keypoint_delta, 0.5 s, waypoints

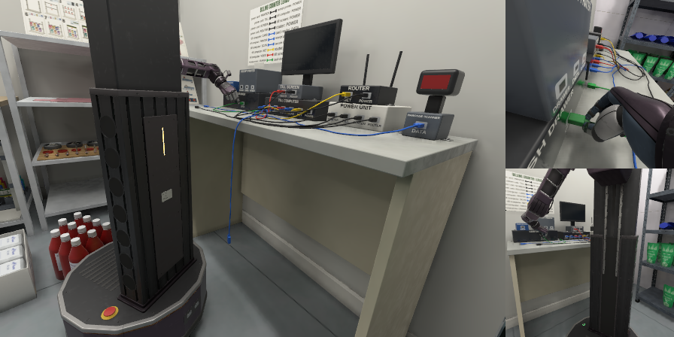R -77 51 1245, 46 85 24, 47 0 -89, 0, tips 10 35 102, 13 49 106, 5 37 53, -8 35 48, -18 35 43. Base. Camera 939, 2 31 95, 100 -6 0

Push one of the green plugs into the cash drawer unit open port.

R494481474482498527504498505t502484502i499510500m500499508r500499507l500498505 B500500500
